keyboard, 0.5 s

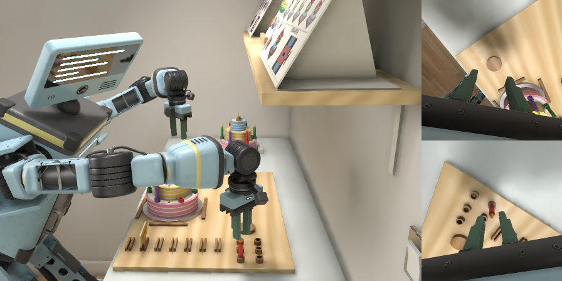R 69 569 936, 0 100 0, -74 0 -67, 26. L -131 479 1493, 1 100 0, 67 0 -74, 50. Base. Camera 676, -1 32 95, 100 2 0

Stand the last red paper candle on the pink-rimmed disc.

R> f42 w1 x5
